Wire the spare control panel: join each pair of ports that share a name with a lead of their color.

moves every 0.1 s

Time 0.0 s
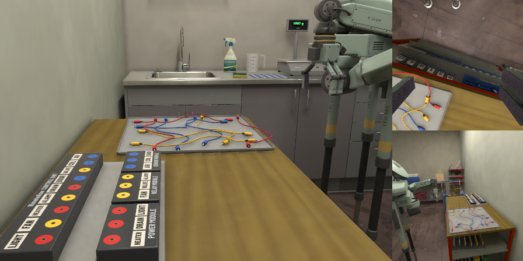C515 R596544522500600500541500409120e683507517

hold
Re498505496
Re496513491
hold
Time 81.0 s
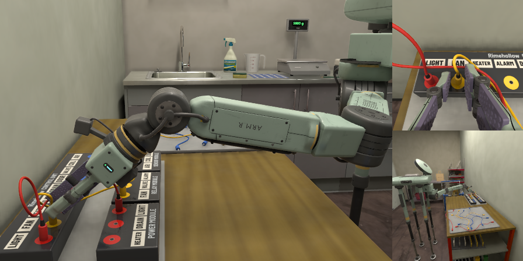C515 R442569382424565493491500600022e575546402

R530465504
R537460510500501499500
R540460519500504498500
R539469533501507495500
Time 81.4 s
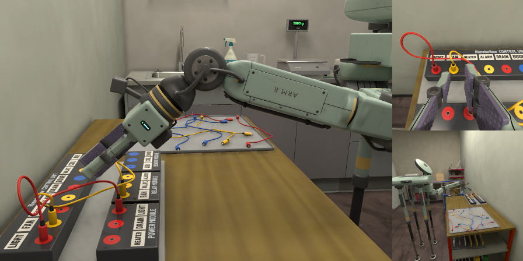C515 R458553388425566495494501600022e589538397

R534480545501510493500
R529491555500513492500
R527497560500515492500
R525500561500515492500
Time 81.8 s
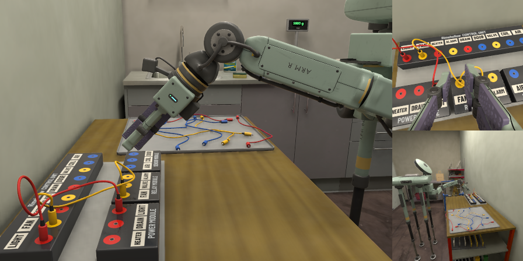C515 R470549410432573507511501599022e596533396

R525499562500515491500
R525499563499515491500
R525500563498515491500
R525500562498514491500
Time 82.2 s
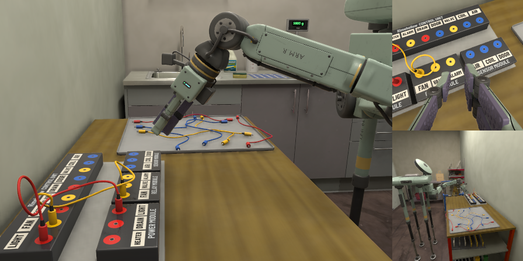C515 R481549436444581518531501595022e597529397

R526500562498515491500
R526500561497515492500
R525499561497515492500
R525499560497515492500
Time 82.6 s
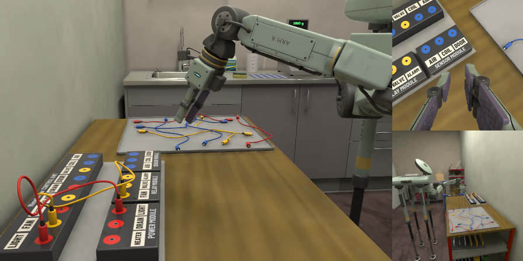C515 R492548461458588523550501586022e591523399

R526501560496515492500
R529502560495517492500
R532504558494520492500
R534506556493522491500
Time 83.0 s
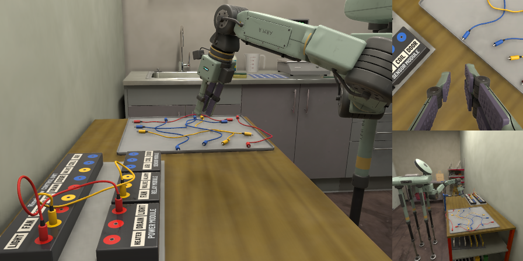C515 R505550485474594524571501571022e581516404

R535508552492523491500
R538509550490526492500
R539511546489527493500
R540513543488528494500e461490531
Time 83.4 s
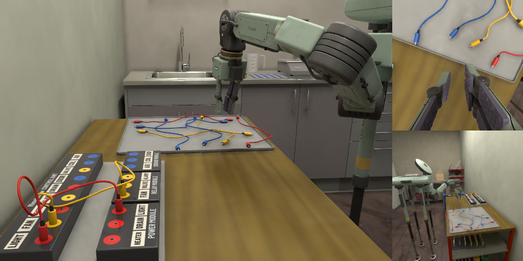C515 R522554505493599515592501540022e566510414

R541516541487530495500e453503535
R540522538487529496500e452507539
R536529533488526497500e460503540
R528537525490521499500
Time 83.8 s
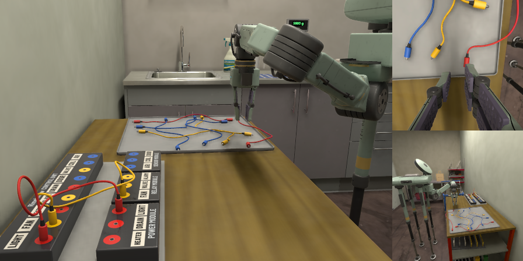C515 R538565520500600497600500500022e548510430

R519541517494514500500
R509534508497507500500
R503522503
R501511501
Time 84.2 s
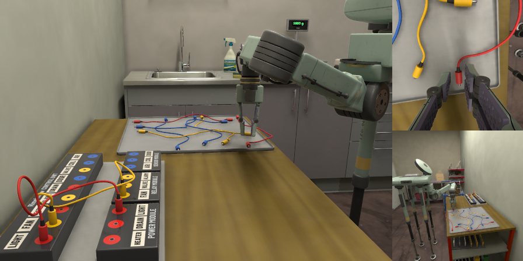C515 R541577524499600492600500490022e541512438

R500503500
hold
hold
R500504499500498500500
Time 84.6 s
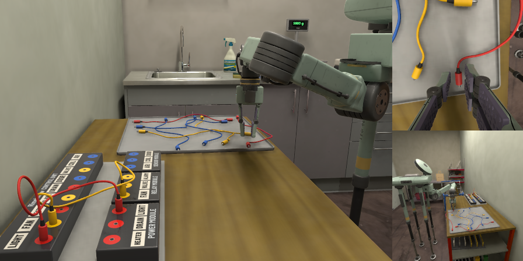C515 R541577524499600493600500491022e541513438

R500509497500496500500
R500513496500496500500
R500514497500496500500
R500513499
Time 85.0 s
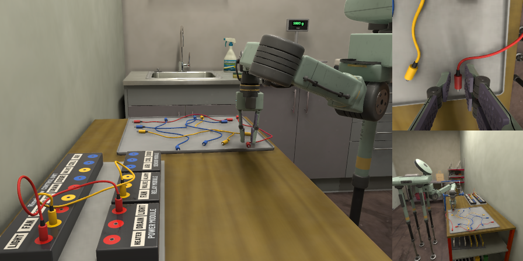C515 R541583522500600492600500497022e541514437

R500509500
R500505500
hold
hold
R500500500500500500489
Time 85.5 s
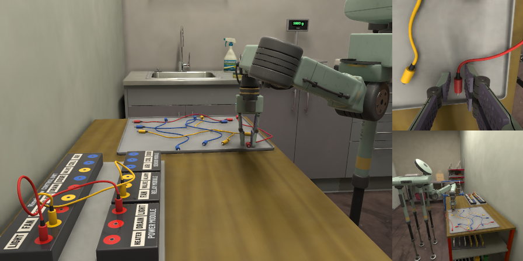C515 R541585522500600493600500497022e541515437

hold
hold
hold
hold
hold
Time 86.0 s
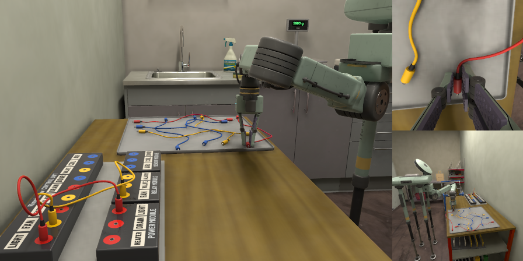C515 R541585522500600493600500497013e541515437

hold
hold
R500493502502500500500
R500483504504499500500
R501468509506499500500
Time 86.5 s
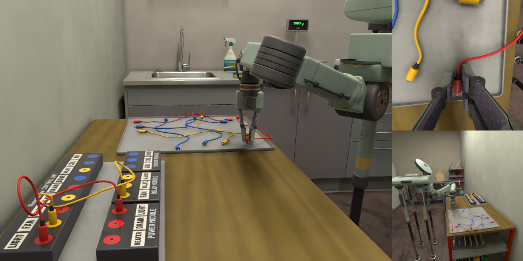C515 R541580523500600496600500498013e542515436

R502454514508499500500
R502444518510497500500
R502440520510495500500
R502437522510493500500e499489509
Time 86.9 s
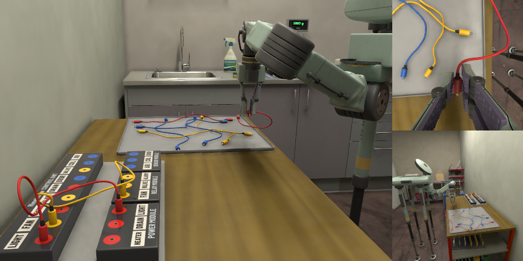C515 R542556531499599510600501503013e545509435

R503436524509492500500e491495515
R503438524509491500500
R502438524509491500500
R502436523509491501500e497482521
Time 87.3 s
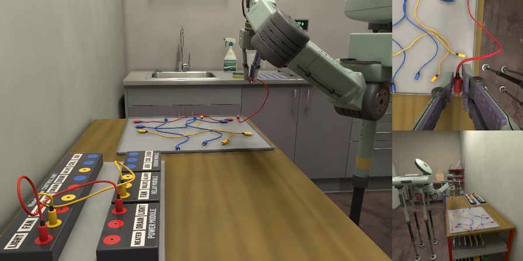C515 R543530541496597522599500515013e544503441

R502437521509491502500e496486522
R501438513509490502500e504482514
R500440501509489502500
R497449482509488503500
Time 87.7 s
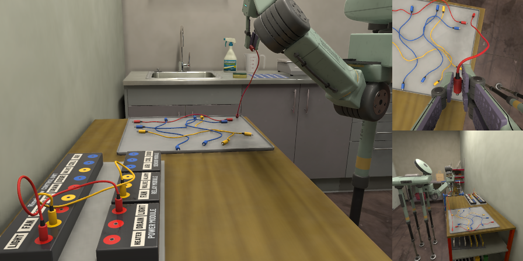C515 R544504544489593534596500529013e545496447

R493461464507487503500
R491476448505488502500
R491487440504489501500e526514455
R491494436503489501500
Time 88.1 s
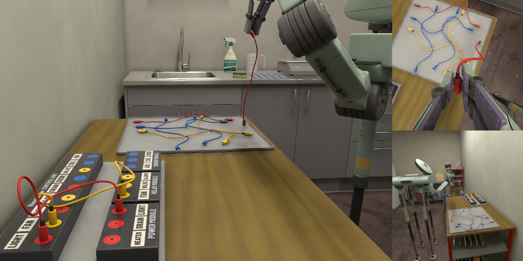C515 R540495522480590539589500545013e555497432

R491497433502490501500
R491498435502490501500e536518460
R490498433502490501500e550512459
R491497433501490502500e557507464
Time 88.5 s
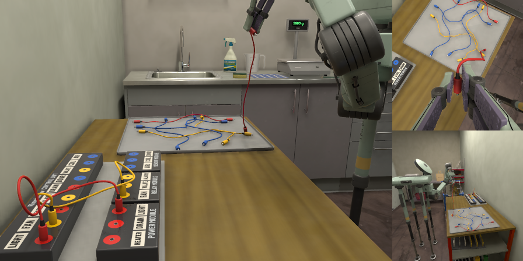C515 R536494494473588539582500558013e570505414

R491497433501490502500e560505470
R490498434501490501500e554506477
R491498435501490501500e551503484
R491497435501490502500e547502489
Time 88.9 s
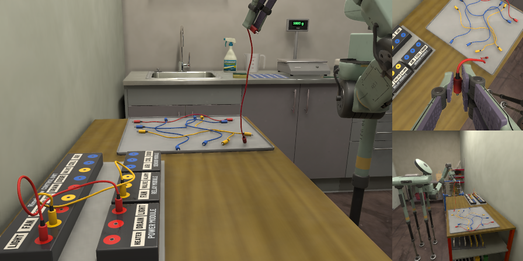C515 R532493466466587537573500569013e593508404

R491497435501490502500e543501493
R491498435502490502500e531504495
R491499435501490502500e531500498
R493504435501490503500e527504497
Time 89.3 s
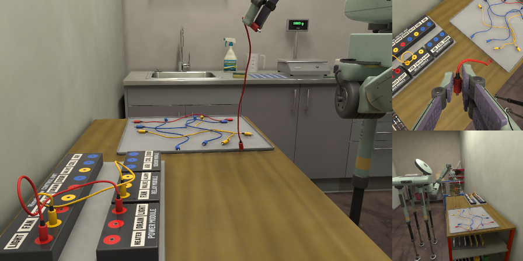C515 R528492438458585534562499578013e609509401

R495509436501489503500e524509496
R497518436501489503500e528510497
R500524438501489502500e527513497
R502529442501489503500e522521495
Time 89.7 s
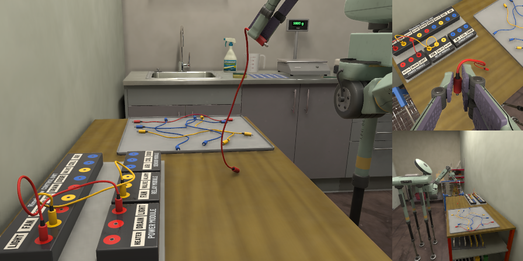C515 R528500412451582529550499587013e620513399

R498533444501489503500
R490538446501488503500
R481539452501488503500
R469539460500488503500
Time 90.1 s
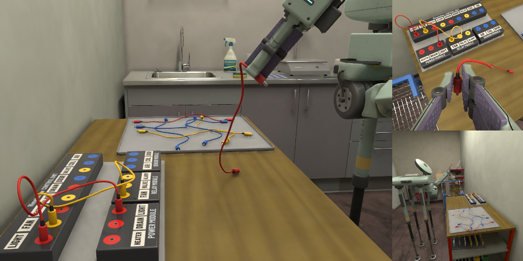C515 R522515390443579521534499594013e624524397

R459539466500488503500
R451537474500489503500
R447536478500489503500
R447535482500490503500
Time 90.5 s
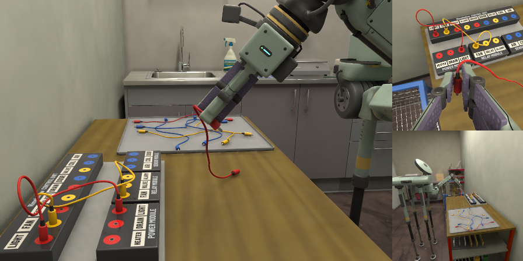C515 R502531379437577513519499598013e615531395

R447535482500490503500
R449539484500489504500
R454542487499489504500
R461545490499489504500
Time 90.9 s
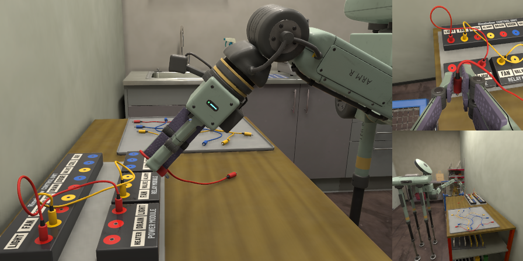C515 R482548372433574503504500600013e604538395

R466546493500490503500
R470544497500491503500
R471540498499492503500
R470527499499495502500
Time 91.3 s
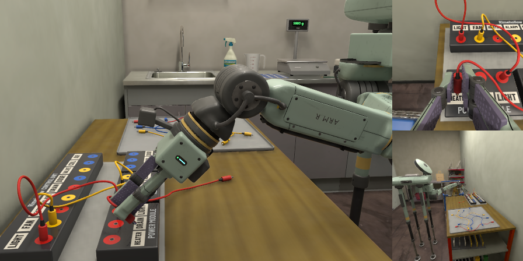C515 R470566370430572494492500600013e598546395

R468515499500497501500
R471505500
R478502500
R488500500
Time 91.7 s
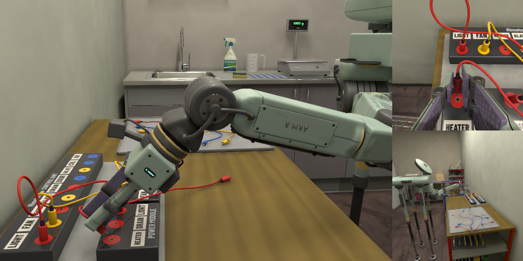C515 R460569369430571494491500600013e588547398

hold
R499499500
hold
R500500501
R504502501
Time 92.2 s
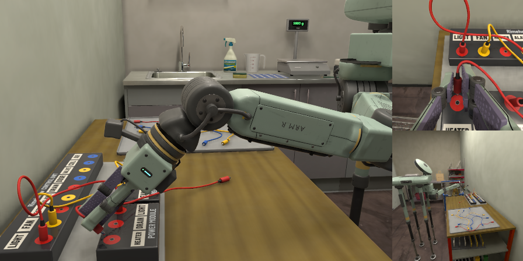C515 R459569369430571493491500600013e587546398

R508505501
R508506501
R504506501
R501504501
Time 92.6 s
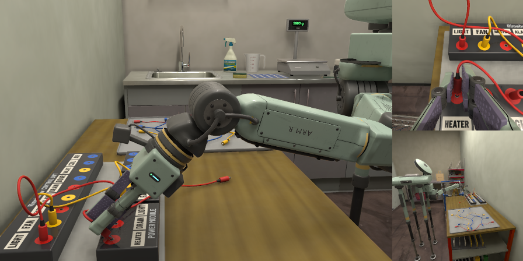C515 R462571370430571493491500600013e590548397

R501503500
R502502500
R503501500
R506499500
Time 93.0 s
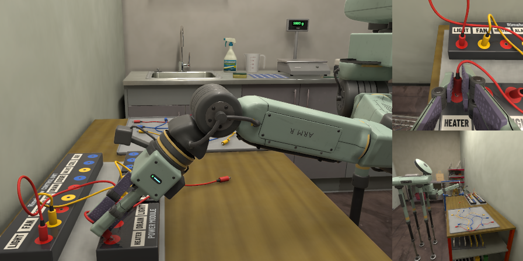C515 R463571370430571493491500600013e591549397

R508498500
R511498501
R511499501
hold
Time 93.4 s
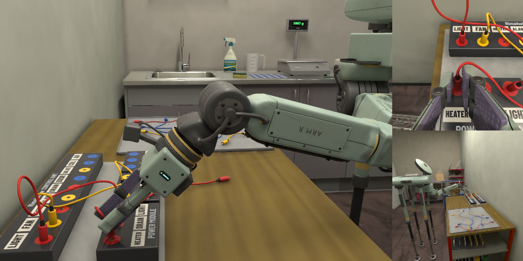C515 R466570370429570493491500600013e594549396

hold
hold
R501503500500500499494
hold
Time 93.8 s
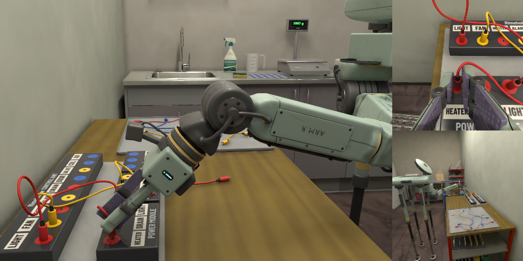C515 R466570370429570493491500600013e595549396

hold
hold
hold
hold
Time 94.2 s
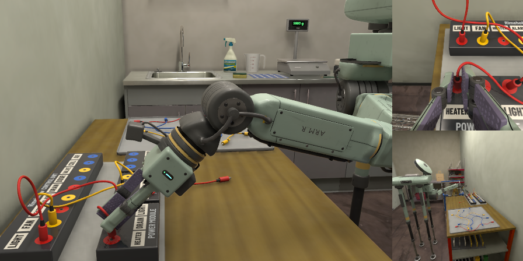C515 R466570370429570493491501600012e595549396

R501503500501500500500
R502503500500500506500
R503503500499500512500
R502508499499500510500
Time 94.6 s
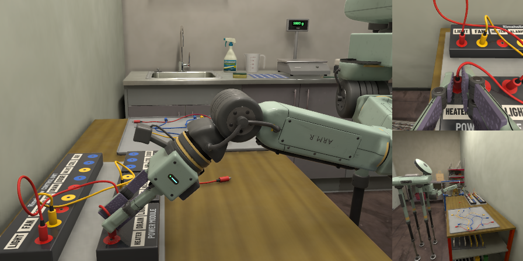C515 R467570370423563492490500600012e599554396

R501514500
R500522500
R500530500
R500530500
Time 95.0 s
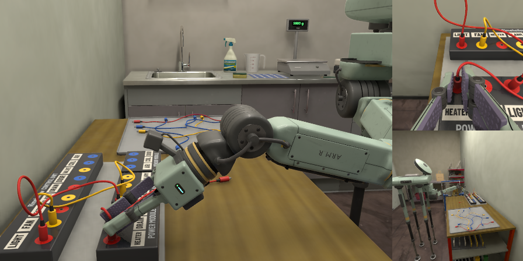C515 R467572370418557492491501600012e602559396

R500526499
hold
hold
R499514500
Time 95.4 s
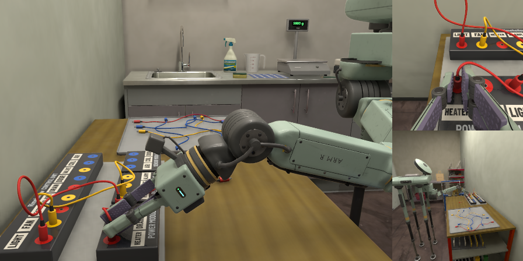C515 R467572370418556492491501600012e603560396

R499504500501500494510
R500501500
R500500500501500497500
hold
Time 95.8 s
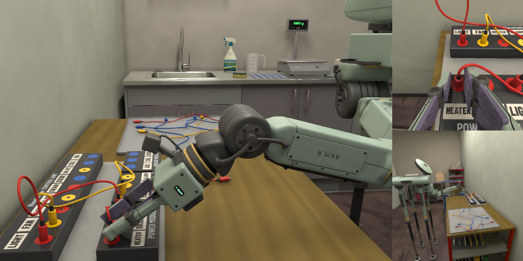C515 R468573370420560492491500600022e602557396

R500500501
R504495500
R510489501
R521477502
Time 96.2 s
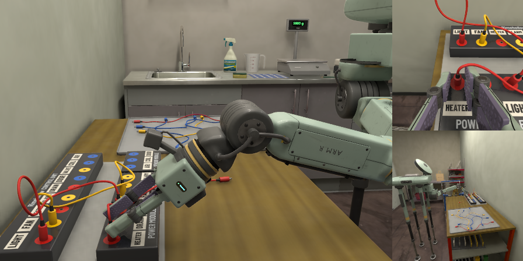C515 R469571370421561493491500600022e603556395

R530468504
R537461508500500499500
R541463515500500497528
R540471529501500493500
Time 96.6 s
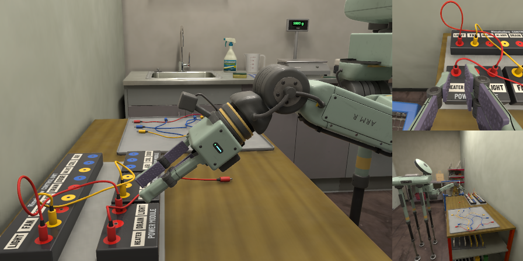C515 R484556373422562492490501600022e615550394

R538482542502501490500
R532494551502501487500
R528501554502500486500
R526504558502500485500
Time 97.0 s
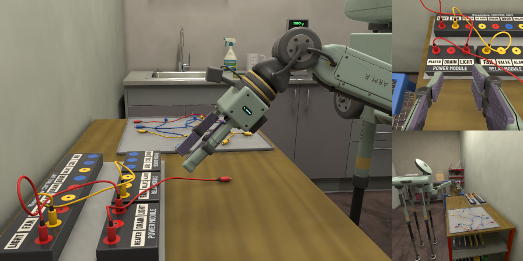C515 R498552393433574493490500600049e623539395

R527504559502500485500
R527504557502501485500
R527504558502501485500
R527504559502500485500
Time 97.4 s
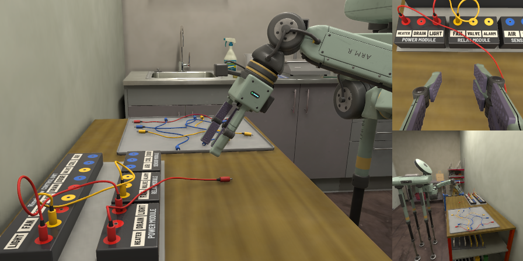C515 R510553417449586495491501600050e623528396

R527504559503500484500
R526504558503500484500
R526504557502501485500
R525503554502501486500
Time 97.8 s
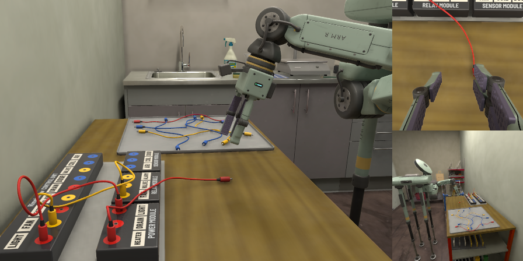C515 R521555441469595496490501600050e616517398

R522503547502500488500
R515502534502500491500
R510501522502500494500e485494503
R505500511
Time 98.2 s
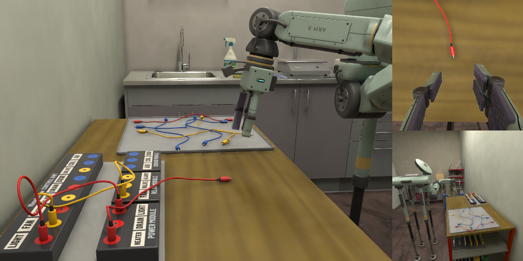C515 R529555456482598498490500600050e609510400

hold
hold
hold
R493504498500500497472
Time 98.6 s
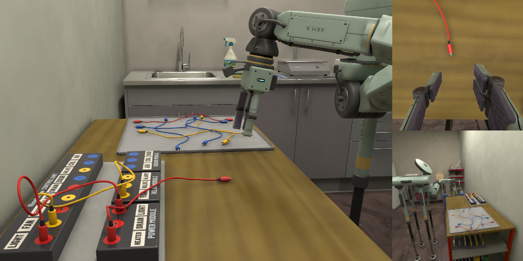C515 R529556457483598499490500600050e608510400

R485508495500499494500
R474518491501497490500
R467528488502497487500
R470539488502497488500
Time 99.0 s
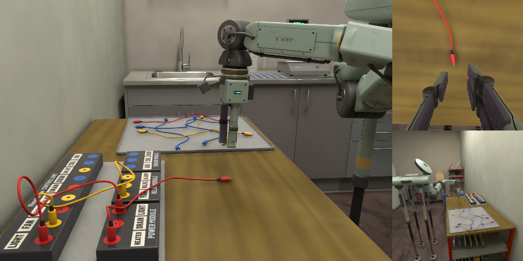C515 R518565453499600500487500599026e595510402

R477544491501498491500
R488536495
R495524498
R499512500
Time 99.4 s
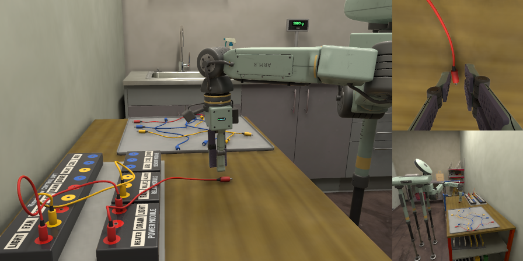C515 R513578451505600501486500599022e587516402

R500504500500500500500
hold
hold
R500503499500497500500
